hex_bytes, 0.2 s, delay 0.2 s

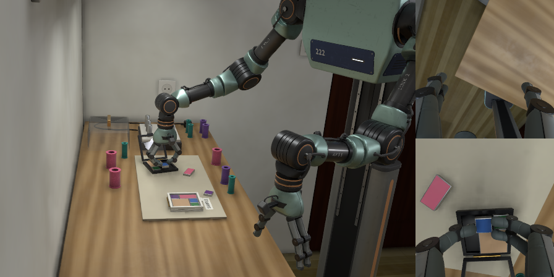R -114 684 1649, 0 100 0, -89 0 -46, 22, tips 0 -21 130, 12 17 131, -12 17 131. L 206 573 948, 0 100 0, -60 0 80, 126, tips 0 75 145, 12 -74 147, -12 -74 147. Base. Camera 717, 2 33 95, 100 -7 0

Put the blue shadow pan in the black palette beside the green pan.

7E581D80D800800800F1D800800800800800800800800800800800800800800800000800800800800800800800800800800800800
